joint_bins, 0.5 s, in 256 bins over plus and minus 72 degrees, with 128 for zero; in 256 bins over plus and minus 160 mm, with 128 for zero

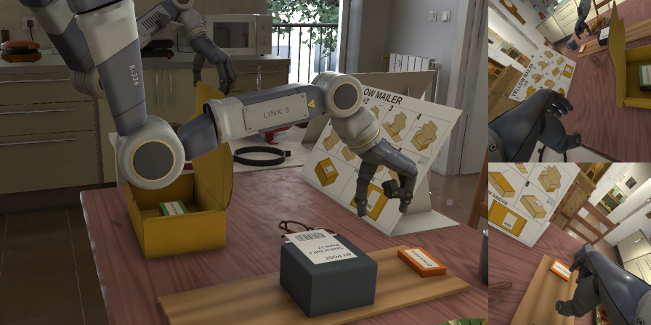R joints 7 20 8 81 -4 -64 3, 558 -313 879, -1 0 -100, 95 -30 -1, 42, tips 15 8 124, 15 86 125, 6 43 74, -10 40 66, -22 39 59. L joints 24 39 -5 80 39 -106 -64, 522 260 1005, -2 3 -100, -50 86 4, 47, tips 15 -16 124, 21 -78 125, 4 -78 125, -13 -78 122, -28 -80 110. Torso joints 683. Base. Camera -99 -899 1219, 51 81 -30, 85 -53 1

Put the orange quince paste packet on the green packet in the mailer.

134 152 129 84 127 148 125 114 128 128 128 128 128 128 128 128 128 128 128 128 128 128 128 128 128 128 128 128 128 128 125 128 128 128 128 128 128 128 128 128 128 128 128 128 128 128 128 128 128 128
